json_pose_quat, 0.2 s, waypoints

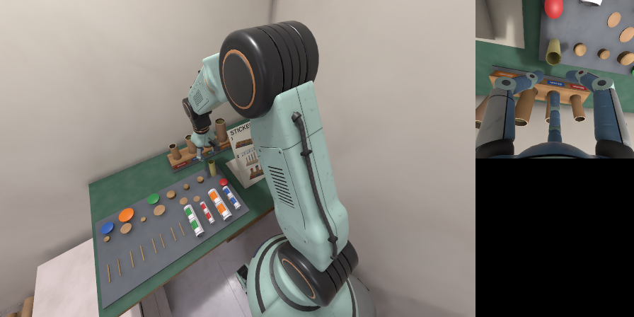R 513 22 158, 10 0 -99, 34 94 4, 42, tips 0 -29 147, 25 14 146, -25 15 147. Base. Camera 33 167 700, 53 -35 -77, -56 -83 0
{"arm": {"position": [0.513, 0.022, 0.158], "rotation": [0.049, 0.174, 0.983, 0.010], "gripper": 0.042, "thumb": [0.000, -0.029, 0.147], "index": [0.025, 0.014, 0.146], "middle": [-0.025, 0.015, 0.147]}, "base": [0.000, 0.000, 0.000]}

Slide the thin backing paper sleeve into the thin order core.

{"arm": {"position": [0.490, 0.019, 0.149], "rotation": [0.034, 0.173, 0.984, 0.005], "gripper": 0.041, "middle": [-0.026, 0.015, 0.147]}}
